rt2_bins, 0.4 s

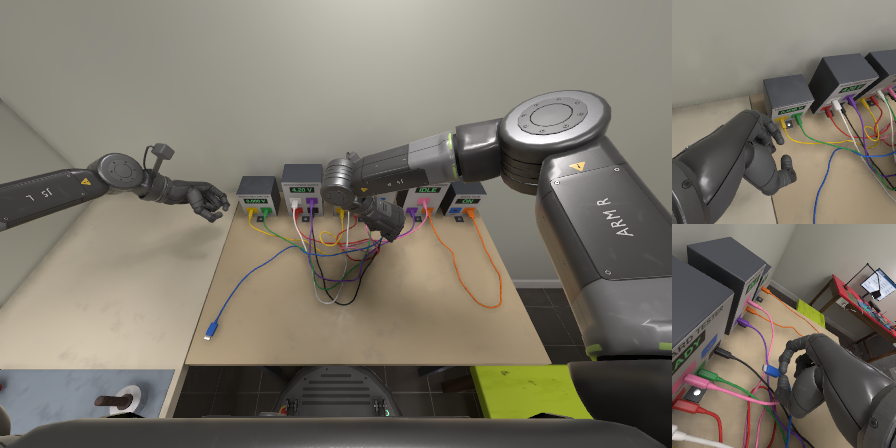R 454 -123 880, 8 -6 -99, -11 -99 5, 0, tips 18 37 107, 23 51 108, 7 44 65, -10 42 58, -22 41 53. L 482 287 912, -29 -61 -74, -94 3 34, 8, tips 18 -30 107, 18 -64 108, 7 -43 74, -10 -40 66, -21 -39 59. Base. Head 0 50. Camera 86 2 1384, 61 0 -79, 0 -100 0

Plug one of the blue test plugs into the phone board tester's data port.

0 131 126 127 128 128 132 255 128 128 128 128 129 129 128 129 127 128 128 128 128 129 127 128 128 128 128 128 128 234 128 128 128 128 128 128 128 128 128 128 128 128 128 128 128 128 128 128 128 128
